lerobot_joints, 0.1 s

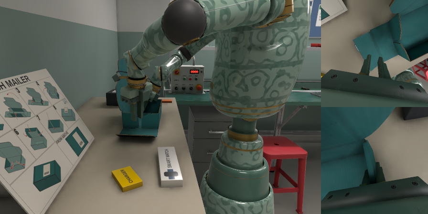R joints 50 42 -83 105 48 -81 99, 457 -191 19, 45 -2 -89, -4 -100 0, 9. L joints 82 40 -103 103 97 -71 47, 439 145 95, 4 -19 -98, -63 -77 12, 20. Torso joints 384. Base. Camera 334 938 361, 2 -96 -28, -100 -3 1
{"right_j1.pos": 49.9, "right_j2.pos": 42.2, "right_j3.pos": -83.1, "right_j4.pos": 105.2, "right_j5.pos": 47.7, "right_j6.pos": -80.6, "right_j7.pos": 99.1, "right_grip.pos": 8, "left_j1.pos": 81.6, "left_j2.pos": 39.8, "left_j3.pos": -103.3, "left_j4.pos": 102.8, "left_j5.pos": 96.8, "left_j6.pos": -71.5, "left_j7.pos": 46.9, "left_grip.pos": 18, "t1.pos": 384.3, "forward.pos": 0.0, "left.pos": 0.0, "turn_left.pos": 0.0}

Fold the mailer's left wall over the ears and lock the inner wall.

{"right_j1.pos": 48.2, "right_j2.pos": 41.9, "right_j3.pos": -83.8, "right_j4.pos": 103.7, "right_j5.pos": 41.9, "right_j6.pos": -78.1, "right_j7.pos": 100.0, "right_grip.pos": 0, "left_j1.pos": 80.4, "left_j2.pos": 44.3, "left_j3.pos": -104.2, "left_j4.pos": 103.4, "left_j5.pos": 93.6, "left_j6.pos": -65.8, "left_j7.pos": 56.3, "left_grip.pos": 15, "t1.pos": 383.7, "forward.pos": 0.0, "left.pos": 0.0, "turn_left.pos": 0.0}
